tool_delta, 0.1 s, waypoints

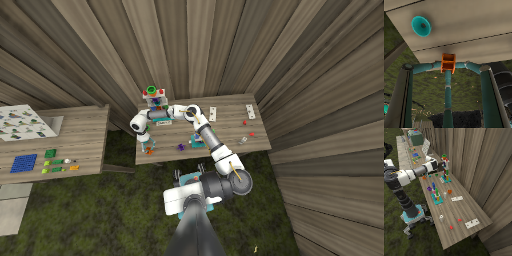R -343 996 201, -4 92 -39, 82 -19 -54, 24, tips 0 -24 199, 18 15 199, -7 4 195. Base. Camera 1083, 0 93 36, 100 0 0

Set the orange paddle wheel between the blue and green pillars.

R498501493500500500484t500515496i489480495m501500500 B500500500
